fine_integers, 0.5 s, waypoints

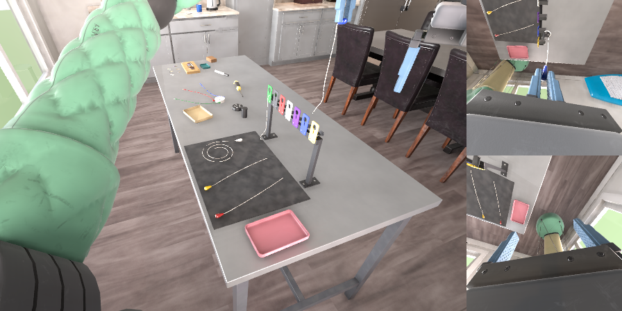R 640 -35 487, 0 0 -100, 0 -100 0, 110. L 884 194 543, -13 -11 -99, 68 -73 0, 12. Camera 139 47 657, 66 43 -62, 54 -84 -1
64005,-3500,48724,31398,-6,-30,11000,88401,19350,54301,28559,11320,-2485,1244

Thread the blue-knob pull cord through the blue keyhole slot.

64002,-3489,48722,31398,11,-49,11000,88406,19355,54299,28560,11332,-2487,860
